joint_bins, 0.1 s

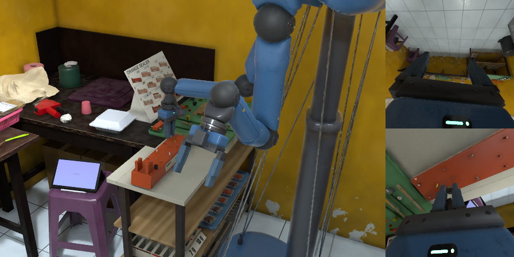R joints -16 12 84 0 -96 42, 494 -94 119, 0 0 -100, 43 90 0, 16. L joints 66 -7 145 0 -104 0, 227 544 355, 23 52 -82, -91 41 0, 94. Torso joints 777. Base. Camera 18 1402 932, 22 -87 -45, -97 -25 2

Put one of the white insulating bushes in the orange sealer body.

118 135 119 128 130 138 0 128 128 128 128 128 128 255 128 128 128 128
